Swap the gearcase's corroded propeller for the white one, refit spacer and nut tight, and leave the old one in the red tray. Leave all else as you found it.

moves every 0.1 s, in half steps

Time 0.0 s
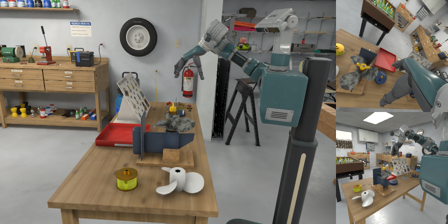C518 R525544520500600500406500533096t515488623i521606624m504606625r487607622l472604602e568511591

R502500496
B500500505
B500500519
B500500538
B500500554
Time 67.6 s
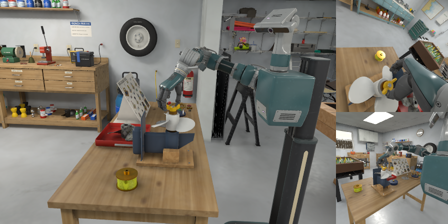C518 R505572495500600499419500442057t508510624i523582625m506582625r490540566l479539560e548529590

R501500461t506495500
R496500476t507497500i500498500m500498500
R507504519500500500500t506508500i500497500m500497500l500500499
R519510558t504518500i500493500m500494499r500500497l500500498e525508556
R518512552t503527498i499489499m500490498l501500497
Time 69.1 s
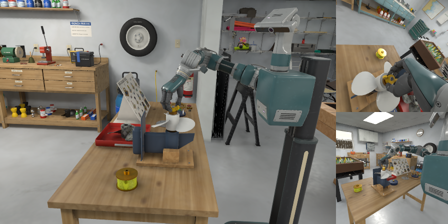C518 R507575500500600500419500441022t516529623i523565624m506567624r490540564l479539558e550530594

Rr500500497
R499498497500514500500t503526491i498488497m499491498r500500497l501501498
R499498497500536500500i499487496m499491497l501501498
R499498497502558501500t503526490r500500497l500500498
R499500497502574501500l500500498e489462448
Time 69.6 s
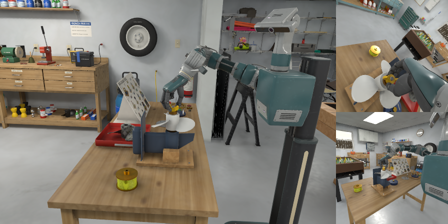C518 R507575500501600499405500467018t514531623i524564624m505563624r491541560l479540554e549528591

R499500497502584501500r499501497l500500498
R499500497502590501500
R498500499502590501500t507526490l500501498e484470420
R498498499503588499500
R499498502503582499500t512526490m500490496r500501499
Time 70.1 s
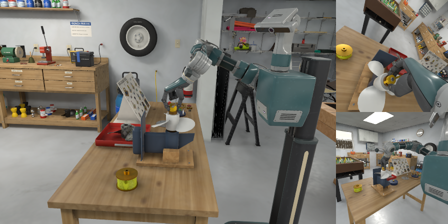C518 R507575499501600499409501542018t507531623i524563624m506565624r490541557l478541552e545519572

R501500503502574501500e491490434
R503500504502554501500t517527490i497490497m499488496r500501499e499484451
R505500504502528501500t520527490r500501499
hold
Rt523527489i497489496m498487494
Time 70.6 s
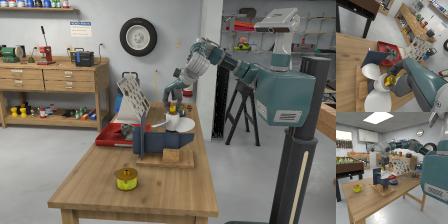C518 R506575499499600499425500567018t504532622i525562624m507566624r490543556l478542551e544517563

R504500506
R504500506502510496500t524528489i496489496m498486494e502494490
R505500504502522496500e507482477
R505500504501524498500e507480475
R504500506501516498500
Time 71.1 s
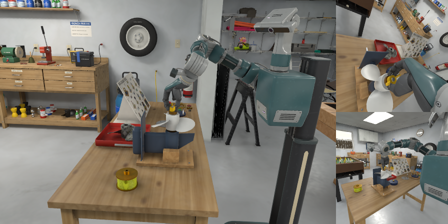C518 R506575498499600499432500573019t511531623i525563624m506567624r490543556l478542551e545513560

hold
Rt518527488i496488496
hold
Rt510514496i498494498m499492497
Rt500501500i500500499m500499500
Rt500499500i500501500m500501500
Rt500499500i500502500m500502500
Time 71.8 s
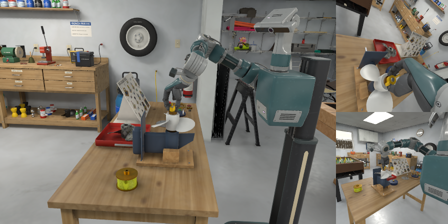C518 R506575499500600499433501574022t511529624i525563624m507569625r490543556l478542551e546513560

Rt500499500i500504501m499502500
Rt500499500m499502500
R505490504t501493499i500506500m499506500r500499502l500499501
R505472504t502490500i500508500m499509500r500500504
R507446503500502500500t503492500i499506500r500499504l501498505e515474500
